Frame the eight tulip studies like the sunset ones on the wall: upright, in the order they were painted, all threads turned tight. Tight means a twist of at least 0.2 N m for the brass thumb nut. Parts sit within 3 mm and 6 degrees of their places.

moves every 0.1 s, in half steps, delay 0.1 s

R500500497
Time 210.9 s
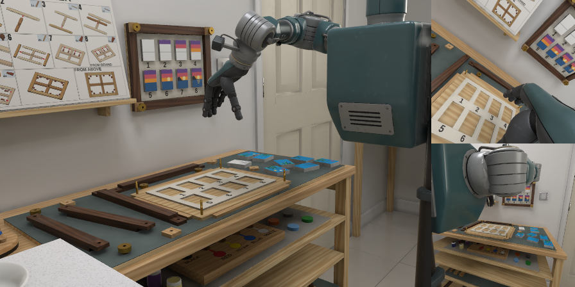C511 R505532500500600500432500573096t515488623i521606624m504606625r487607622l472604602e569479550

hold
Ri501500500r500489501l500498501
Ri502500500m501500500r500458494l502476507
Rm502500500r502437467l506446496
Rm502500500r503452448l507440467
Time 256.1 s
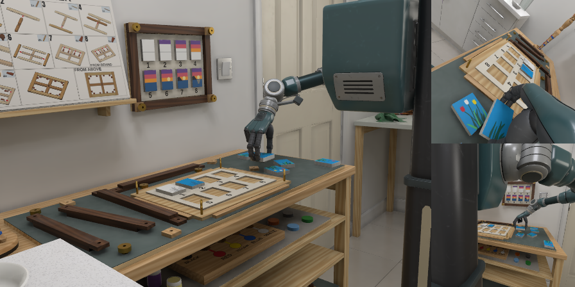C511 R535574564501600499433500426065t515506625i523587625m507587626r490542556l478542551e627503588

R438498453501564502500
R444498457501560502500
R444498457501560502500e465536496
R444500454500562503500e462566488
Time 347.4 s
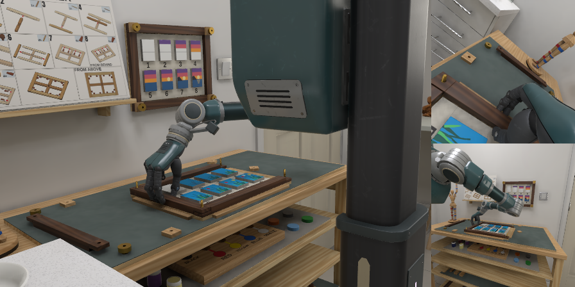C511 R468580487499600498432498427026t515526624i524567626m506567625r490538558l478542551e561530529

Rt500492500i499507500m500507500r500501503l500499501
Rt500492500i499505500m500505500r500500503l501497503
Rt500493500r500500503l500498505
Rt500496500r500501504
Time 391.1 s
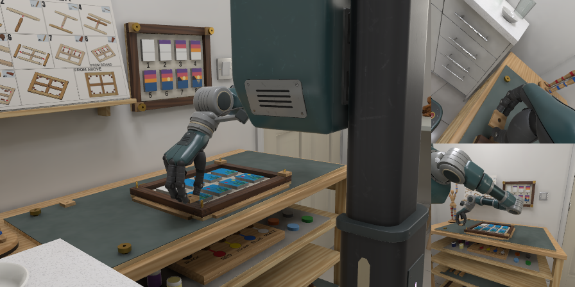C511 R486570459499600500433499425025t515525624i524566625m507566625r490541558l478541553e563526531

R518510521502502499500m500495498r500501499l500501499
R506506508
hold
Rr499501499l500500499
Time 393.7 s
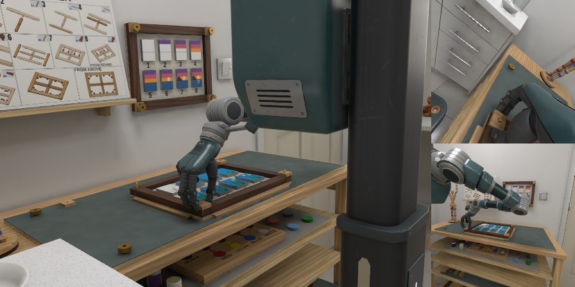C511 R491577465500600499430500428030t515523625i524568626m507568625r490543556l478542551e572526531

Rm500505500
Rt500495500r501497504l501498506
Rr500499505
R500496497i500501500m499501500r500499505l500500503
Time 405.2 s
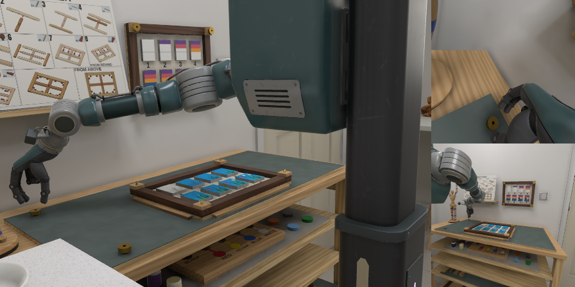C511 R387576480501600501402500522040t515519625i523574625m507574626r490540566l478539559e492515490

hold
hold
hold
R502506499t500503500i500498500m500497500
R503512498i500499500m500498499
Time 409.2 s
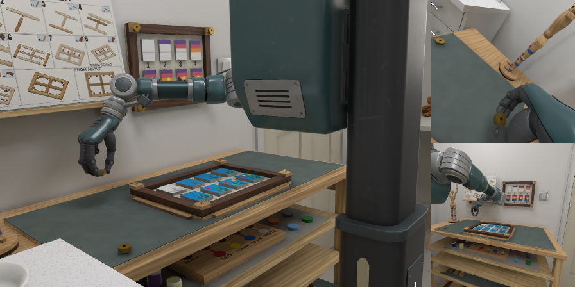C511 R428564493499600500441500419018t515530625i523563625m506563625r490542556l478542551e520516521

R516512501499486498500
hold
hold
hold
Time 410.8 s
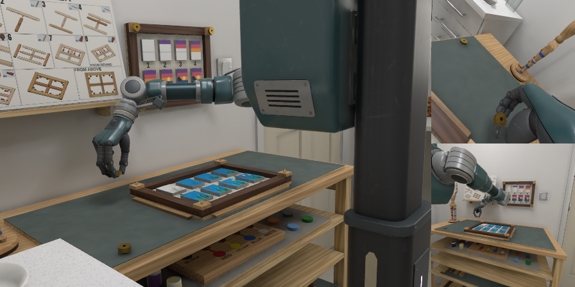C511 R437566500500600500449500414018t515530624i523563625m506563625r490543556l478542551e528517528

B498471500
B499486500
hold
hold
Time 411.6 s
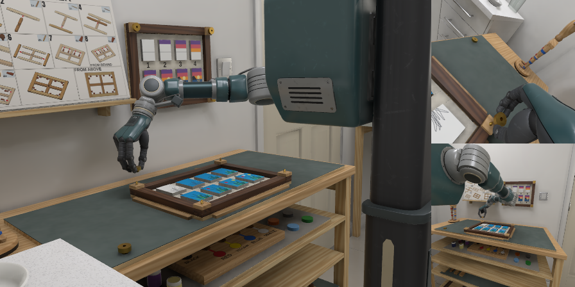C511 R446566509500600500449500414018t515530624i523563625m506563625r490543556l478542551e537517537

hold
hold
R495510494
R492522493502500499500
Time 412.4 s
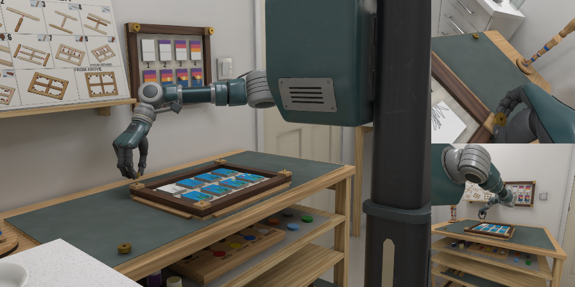C511 R445571509501600500449500414018t515530624i523563625m506563625r490543556l478542551e535519535

hold
Ri499495498
hold
hold
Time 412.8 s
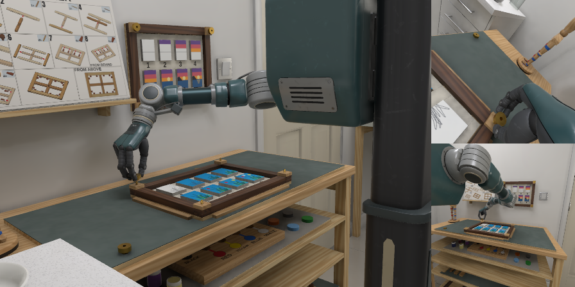C511 R445571509501600500449500414018t515530624i524564626m507564625r490543556l478542551e535519535

R500500497
hold
R500502497
R500502497
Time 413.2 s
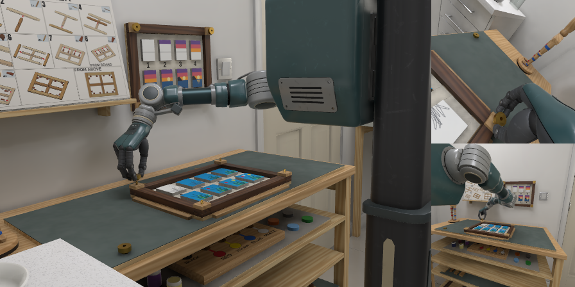C511 R445572509501600500449500414018t515530624i524564625m507564625r490543556l478542551e535519535

R500506497
R500508497
R500510497
R500508497
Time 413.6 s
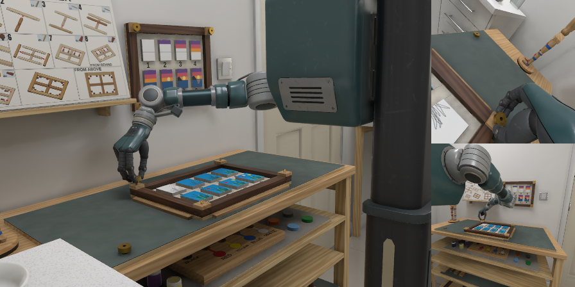C511 R445573509501600500449500414018t515530624i524564625m507564625r490543556l478542551e535520535

hold
R500500497
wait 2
R500500497500538500500t502515495i499493498m499492496
R500500497500576500500t502517495m499491496
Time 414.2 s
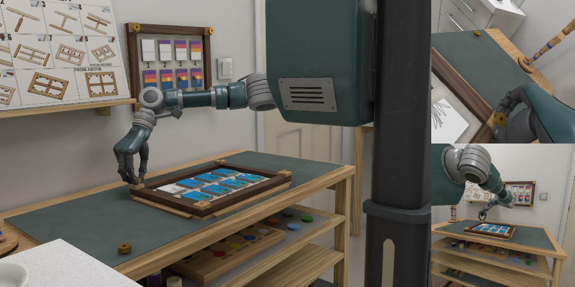C511 R445574509501600500449500414018t515530624i524563625m507563625r490543556l478542551e535520534

R502498496501590502500
R502498496501586502500
R499498496500584500500
R499498496500584500500e512516499
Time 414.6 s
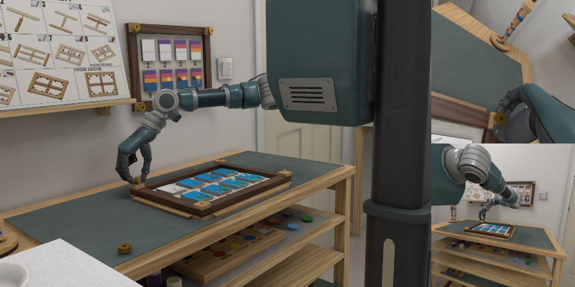C511 R445574509500600500410501456017t516530624i524563625m506563625r490543556l478542551e545520540

R499500496500586500500
R499500496500592500500
R499498496500598500500
R499498496500602500500
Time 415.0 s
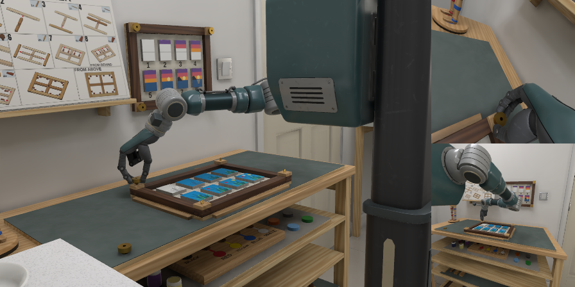C511 R445574509500600500401500516018t515530624i524563625m506563625r490543556l478542551e545525538

R498498497502602499500e442524448
R499498498502602499500
R499498498502602499500
R499498498502602499500
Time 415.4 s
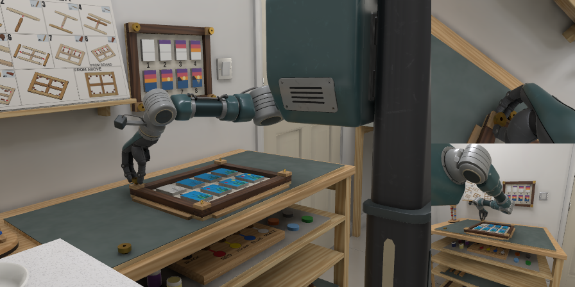C511 R445574509499600499437500577018t515530624i524563625m506563625r490543556l478542551e535531528

R500500497500602497500e429498426
R500500497500602497500e425466438
R500498497500598497500e425438451
R500498497500588497500e432426461
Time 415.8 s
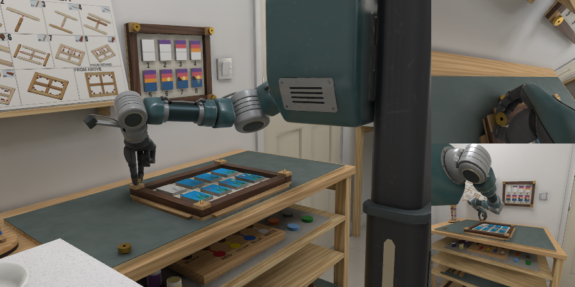C511 R445574509499600499504501600018t515530624i524563625m506563625r490543556l478542551e521530514

R500496497500572497500e445432466
R500496497499542498500
R502496499499516498500
hold
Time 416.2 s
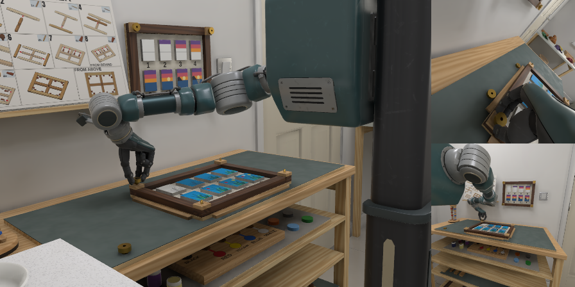C511 R445574509500600501551500586018t514531624i524563625m506564625r490543556l478542551e511519508

hold
R500498497500486500500t502512497i499495499m500494498e501488512
R500498497500468500500t501503499i500499499m500498499
R502496499500442500500t500499500i500501500m500501500
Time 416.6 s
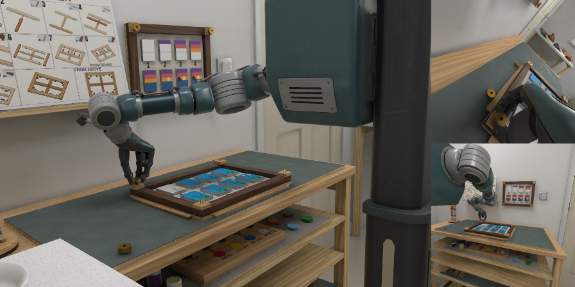C511 R445574509500600500549500587018t515531624i524563625m506564625r490543556l478542551e511518509

R502496499500418500500t499498500i500501500e537486565
R503498498500406500500t499498500i500502500m500502500
R503500498499404498500t499498500i500502500m500502500
R503500498500404500500t500497500i500503500m500503500e554476567
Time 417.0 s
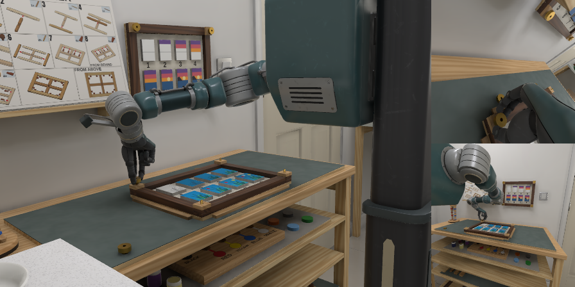C511 R445574509500600500499500600022t515528625i524565625m506566625r490543556l478542551e518515521

R502498499500404500500m500502500r500499502l500499501
R503500498500404500500r500498506l501498506
R502500499500406500500r500499503l500499504e562478554
R502500499500406500500r500499505l500499502
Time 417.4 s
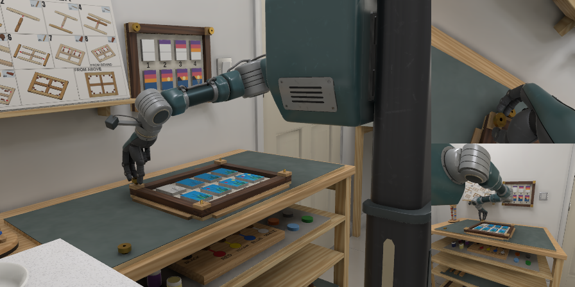C511 R445574508500600500435500576028t515525625i524568625m506568625r490542558l478540553e530510535

R499498498500406500500r500499505l500500502e550474538
R499500498498408501500
R499498498497414500500i499501500
R500500500500422500500r500500501l500500502e507470510
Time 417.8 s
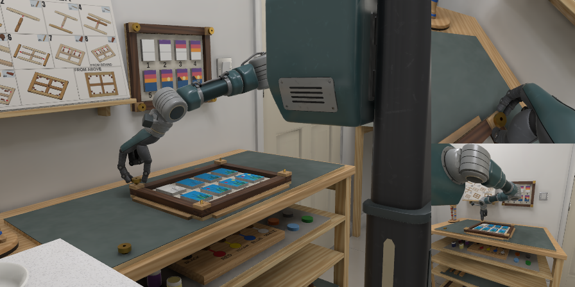C511 R446574508501600501402500517028t515525625i524568625m506568625r490541565l478540556e541505543

R497498500500430500500
R497498500498436501500
R499498498498436501500l501500501
R499498498500434500500e492550486
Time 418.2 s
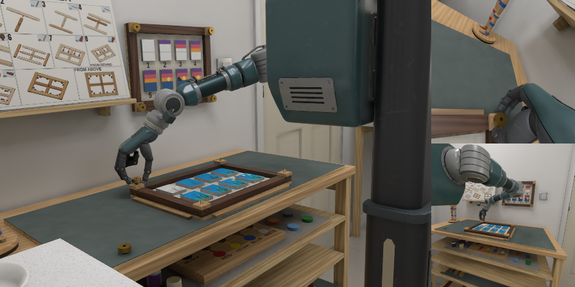C511 R445574509501600500406501466029t515525625i523569625m506568625r490541566l478540558e541501544

R500500497500430500500e485566476
R502500496500430500500l500499501
R502500496501434502500
R499498496501456502500
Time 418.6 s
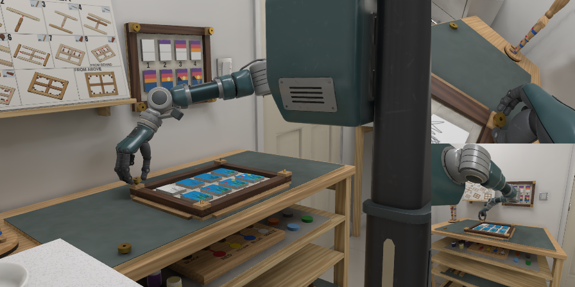C511 R445574509500600500433500426029t515525625i523569625m506568625r490541566l479539559e539511540

R500500497500482500500
hold
hold
hold
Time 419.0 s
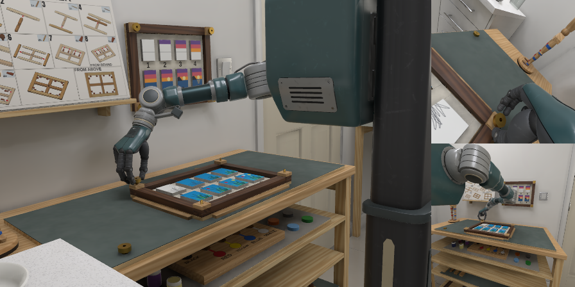C511 R445574509500600500449500414029t515525625i523569625m506568625r490541566l478539560e535513537

hold
Rt500506500i500496500m500495500
hold
Rt500505500i500496500m500495500
Rt500500499i500496500
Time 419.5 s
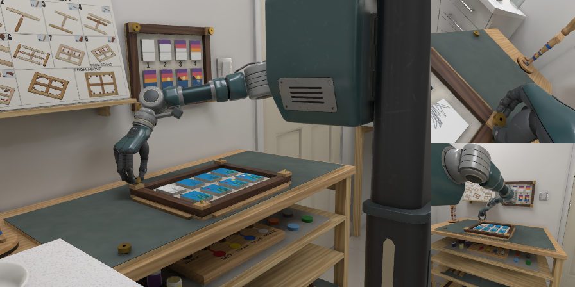C511 R445574509500600500448500414021t515528625i523565625m506564626r490541566l478539560e535513537

Rt500502499i501500500m500499499
Rt501509498i500498499m500496498l500500499
Rt502516496i499495498m500494497r500500497l501500497
Rt502519495i499492498m500492497
R499498496500516500500r500500497l501501497
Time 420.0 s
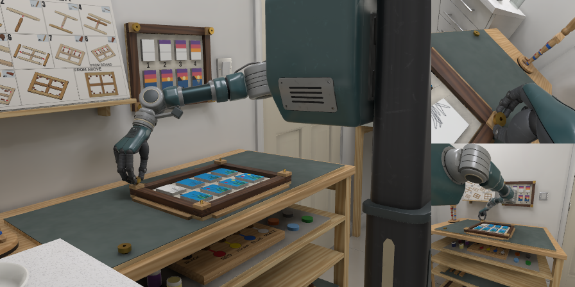C511 R445574509500600500448500414019t515530624i524564625m506564625r490541564l479539558e535513537

R499500496502550499500m500491497r500500497l501501497
R500500497502574499500m500492497
R500500497500578500500r500500497l500500498
R500500497498574501500
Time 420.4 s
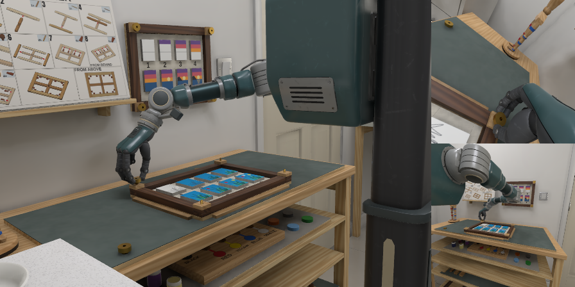C511 R445574509501600501421501439018t515530624i524564625m506563625r490541561l479540555e540511541

R500500497500572500500r500501497l500500498
R500500497500572500500
R500500497500572500500
R500500497500578500500r499501498l500501499
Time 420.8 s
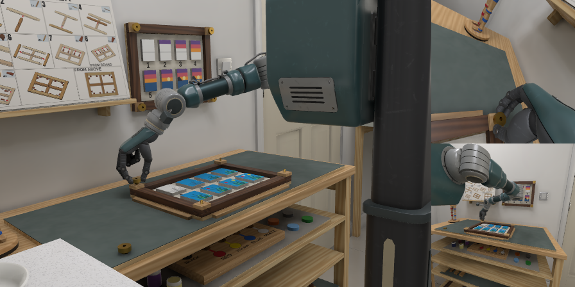C511 R445574509501600500401501486018t515530624i524564625m506563625r490541558l479540552e543506544

R499500496500588500500
R499500496500598500500
R498500497500600500500r500501499l500501499
R498500497500600500500
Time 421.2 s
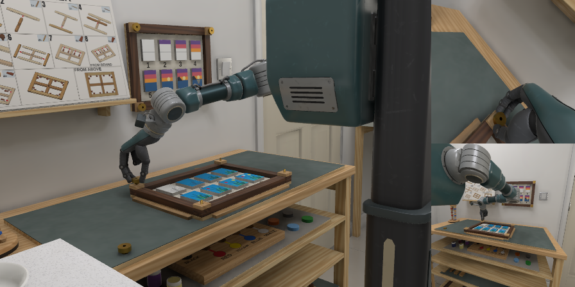C511 R445574509500600499412501548018t515530624i524564625m506563625r490542556l478541551e539511540

R499500498500600500500e437524444
R499500498502600499500
R499500498500600497500
R499500498499600498500e437518427
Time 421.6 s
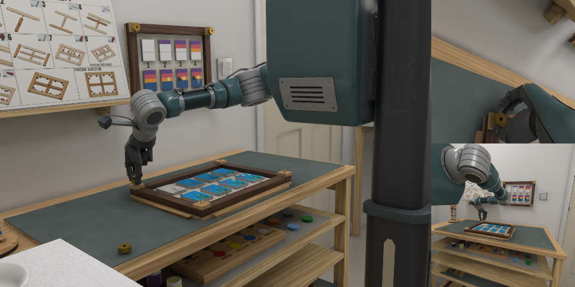C511 R445574509499600499464500593018t514530625i524563625m506563625r490543556l478542551e527517530

R500502497499600498500e435494428
R500500497500592497500e439470436
R500500497500580497500e448470442
R500500497499556498500t504518495i498493498
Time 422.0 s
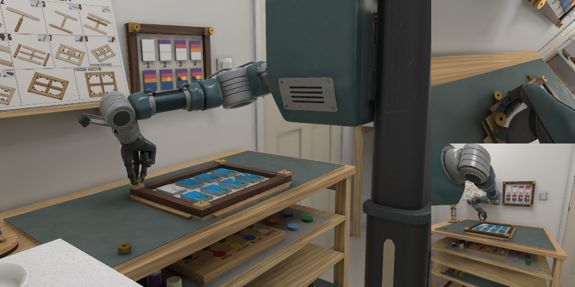C511 R445574509499600500531500595018t514530624i524563625m506563625r490543556l478542551e515516516

R500500497499526498500
R502500499
hold
Rt503516495
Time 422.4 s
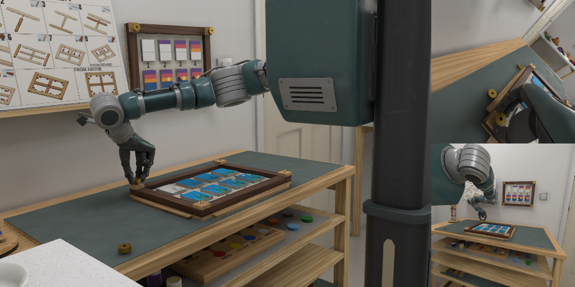C511 R445574509500600500547500588018t515530625i523564625m506563625r490543556l478542551e511515511

R502500499500492500500t501508498i499497499m500496499
R502500499500480500500t499500500i500501500m500501500
R502500499500456500500t500499500
R500500500500428500500t500499500i500501500m500502500e533486555
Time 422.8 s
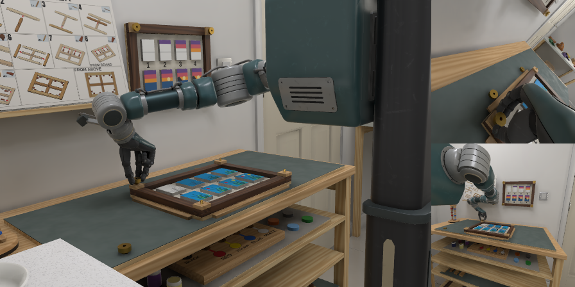C511 R445574509500600500538500593021t515529625i523565625m506564625r490543556l478542551e512515512

R502500499500410500500t500498500i500502500m500502500
R503498498500406500500t500497500i500504500m500503500
R503498498500406500500t499496500i500502500e553474566
R502498499500406500500i500501500r500499502l500499501
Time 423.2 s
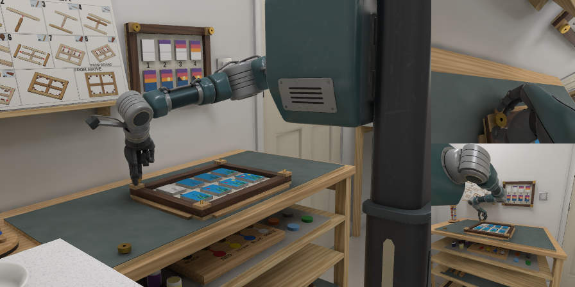C511 R445574509500600500475500597026t516526625i523568625m506568625r490543556l478542551e520511525

R502498499500406500500t500499500r500499504l500499504e557474558
R500500497500406500500r500498507l501498506
R500500497498406501500l500500504e556476546
R500500497498406501500r500500504l500500503
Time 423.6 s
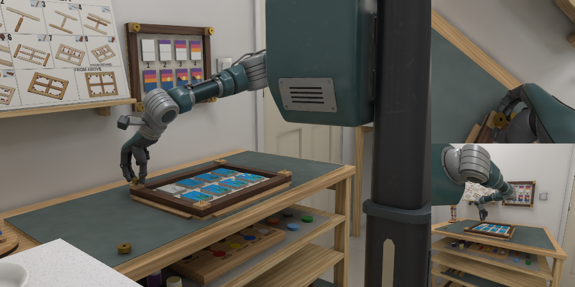C511 R445574509501600500419500559029t515524625i523568625m506568626r490541561l478540556e532506537

R500498500500410500500r500500502
R499500498499416498500r500500502l501500502e523468518
R499498498497424500500r500500502e503458508
R497498500498432501500r500500502
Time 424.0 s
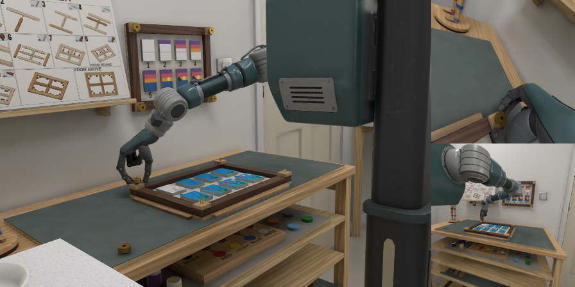C511 R446574508502600500400502499029t515524625i523568625m506568626r490541565l478540558e540500543

R498496501500438503500l500499501
R498498501500440500500
R499498498500436500500e497552492
R499500496500432500500e494572485
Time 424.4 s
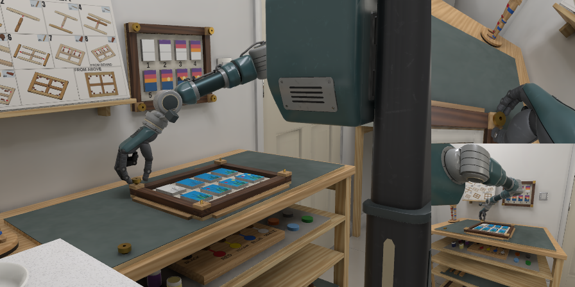C511 R445574509501600500410501456029t515524625i523568625m506568626r490540566l478539559e540498544

R500500497500432500500
R500500497500432500500
R499500496501442502500
R501500494501466502500
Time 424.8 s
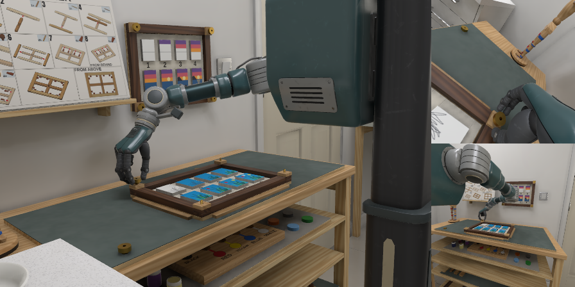C511 R445574509501600500441500419029t515524625i523568625m506568626r490540566l478539559e537509539

hold
hold
hold
Rt500507500i500496500m500495500
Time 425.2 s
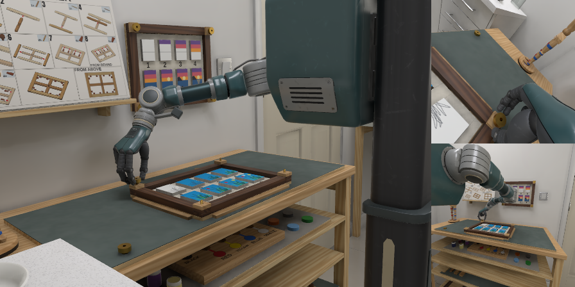C511 R445574509500600500449500414029t515524625i523568625m506568626r490540566l478539559e534511537

Ri500495500
Rt500507500i500495500m500494500
Rt500501499i500499500m500497500
Rt500508497i500497499m500497498r500500499
Rt501515495i499494498m500494497r500500497l501500498
Rt502520494i499492497m500492496
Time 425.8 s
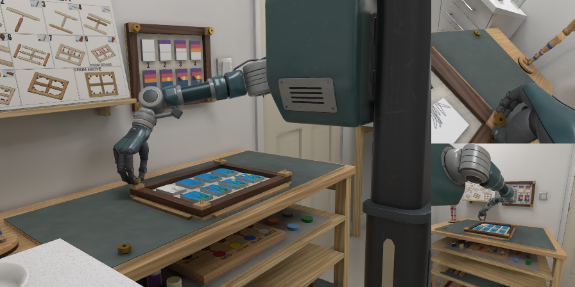C511 R445574509500600501449501414021t515528625i524564626m506564626r490540566l478539559e534511537

Rr500500497l501501497
R500498497500514500500i499492498r500500497
R500498497500550500500r500500497l501500498
R500498497500576500500r500500497l500500498e538464532
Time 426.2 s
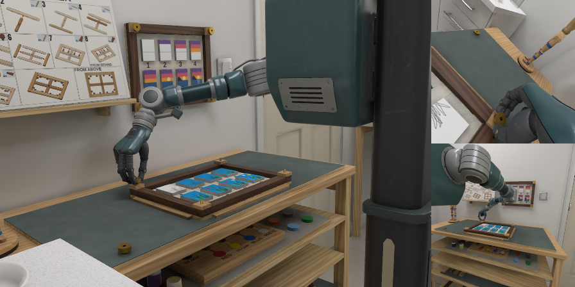C511 R445574509500600500446501416018t515530624i524564625m507563625r490540562l479540556e535510538

R502498499498576501500
R500498497498566501500r500501497l500500498
R500498497500560500500e501444509
R500500497500558500500i498491497r500501498l500501498
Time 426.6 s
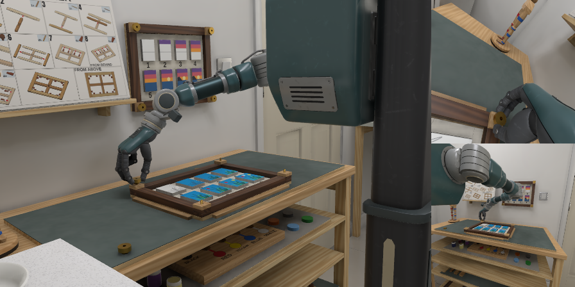C511 R445574509500600500412500453018t515531624i524564625m507564625r490541559l479540554e541503543

R500500497499558498500
R500500497499560498500
R500500497500568500500r499501499l500501499
R500500497500580500500e481522487
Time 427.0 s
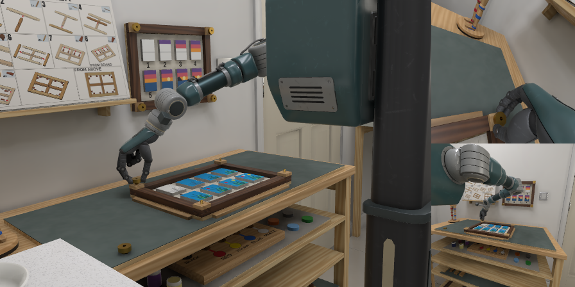C511 R446574509501600499400501493018t515531624i524564625m507564625r490541557l478541552e540496543

R499500498500592500500
R499498498500598500500
R499498498501600502500e444524457
R499500498500598500500
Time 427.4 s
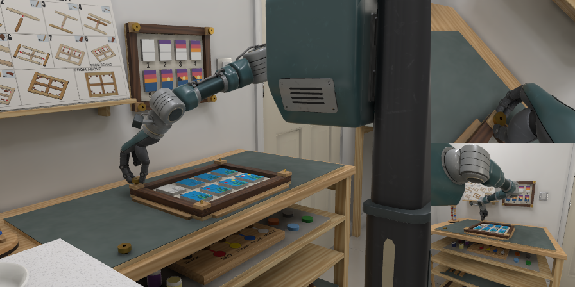C511 R446574509500600499415501553018t515531624i524564625m507564625r490542556l478542551e534502539

R499498498500598500500
R499498498500600500500e440524438
R499498498502600499500
R499498498500600497500
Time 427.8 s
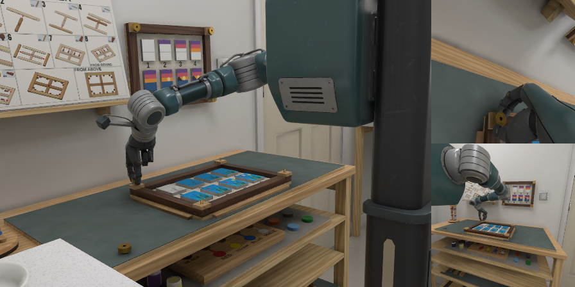C511 R445574509499600499470501595018t515530624i524564625m507564625r490542556l478542551e522507528

R500498500499594498500
R502500499500582500500e460514438
R502500499500560500500
R502498499500530500500
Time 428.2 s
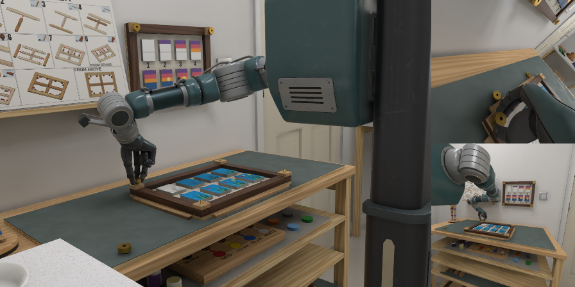C511 R445574509499600500535500594018t515530624i524564625m507564625r490542556l478542551e512512515

hold
hold
hold
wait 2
R503498500
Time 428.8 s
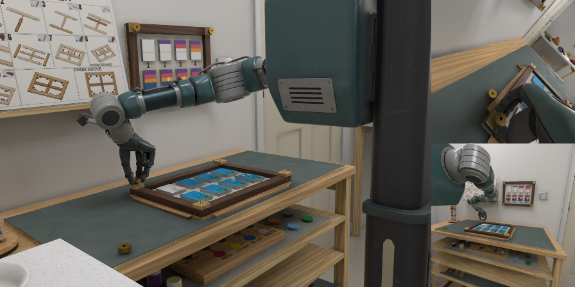C511 R445574509499600500547500588018t515530624i524564625m507564625r490542556l478542551e511512512

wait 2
R503498500500488500500t502510498i499495499m500496499
R503498500500470500500t500501500i500499500m500499500
R503498500500444500500t500499500i500501500m500501500
R502498499500420500500t499499500i500502500m500502500e538480559
